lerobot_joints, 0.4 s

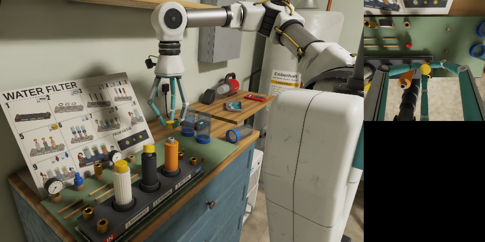R joints 123 36 -107 105 -66 86 -3, 449 -71 160, -1 0 -100, -39 -92 1, 22, tips 0 -16 199, 16 10 199, -15 9 199. Torso joints 322. Base. Camera -37 363 433, 66 -65 -38, -70 -71 2
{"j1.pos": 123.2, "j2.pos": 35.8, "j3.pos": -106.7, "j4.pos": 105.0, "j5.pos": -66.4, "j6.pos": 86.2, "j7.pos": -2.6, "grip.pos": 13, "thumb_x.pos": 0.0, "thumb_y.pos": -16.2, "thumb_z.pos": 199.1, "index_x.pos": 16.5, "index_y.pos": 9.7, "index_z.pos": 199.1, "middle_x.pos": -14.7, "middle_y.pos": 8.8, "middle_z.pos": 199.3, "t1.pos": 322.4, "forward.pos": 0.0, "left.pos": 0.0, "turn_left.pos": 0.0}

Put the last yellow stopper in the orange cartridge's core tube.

{"j1.pos": 128.1, "j2.pos": 31.1, "j3.pos": -103.6, "j4.pos": 114.6, "j5.pos": -65.0, "j6.pos": 81.9, "j7.pos": 11.4, "grip.pos": 4, "thumb_x.pos": 0.0, "thumb_y.pos": -5.7, "thumb_z.pos": 196.2, "index_x.pos": 3.4, "index_y.pos": 1.4, "index_z.pos": 194.9, "middle_x.pos": -1.0, "middle_y.pos": 0.6, "middle_z.pos": 194.3, "t1.pos": 322.0, "forward.pos": 0.0, "left.pos": -0.1, "turn_left.pos": 0.0}
